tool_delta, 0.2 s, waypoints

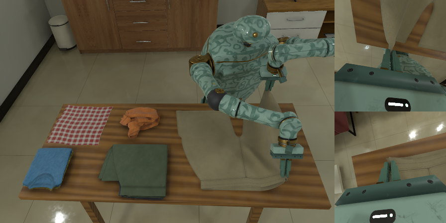R 405 972 594, -4 85 -53, -100 0 7, 7. L 430 876 1009, 0 100 9, -100 0 8, 4. Base. Camera 1827, -5 70 71, 100 7 0

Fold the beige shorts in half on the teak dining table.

R500500500500500500498 L500500500500500500498 B500500500
